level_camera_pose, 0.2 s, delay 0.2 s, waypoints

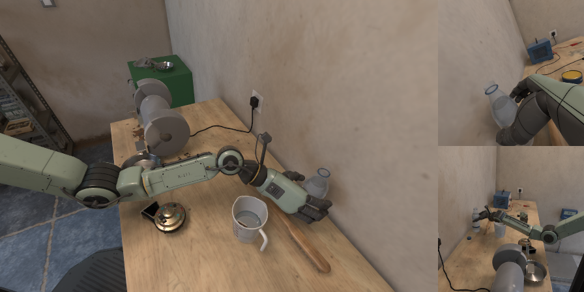R 269 489 327, 80 50 34, 39 0 -92, 82, tips 19 7 149, 27 108 150, 5 107 150, -16 109 145. Camera 1513, 0 69 72, 100 0 0
R567622332580550534539500408082t500500500i500500500m500500500r500500500

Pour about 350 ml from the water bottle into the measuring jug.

R576626336580550533539500408071t500504500i500494500m500493500r500493500
